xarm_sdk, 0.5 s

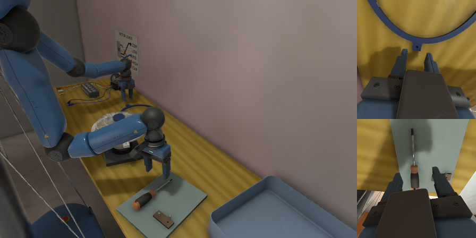R 386 -402 124, 6 -4 -100, 37 -93 6, 68. L 623 349 61, 0 -1 -100, -100 -9 0, 40. Base. Camera 43 -947 718, 53 68 -50, 80 -59 5
right.set_servo_cartesian([386.4, -402.2, 124.2, 176.8, -2.3, 22.0])
right.set_gripper_position(615)
left.set_servo_cartesian([623.4, 349.5, 61.4, -180.0, -0.3, -84.7])
left.set_gripper_position(362)
base.move(0.0, 0.0, 0.0)

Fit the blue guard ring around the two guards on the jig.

right.set_servo_cartesian([386.4, -402.2, 124.0, 176.8, -2.3, 22.0])
left.set_servo_cartesian([621.0, 350.5, 16.1, -179.9, -0.3, -84.7])
base.move(-0.1, 0.2, 0.0)
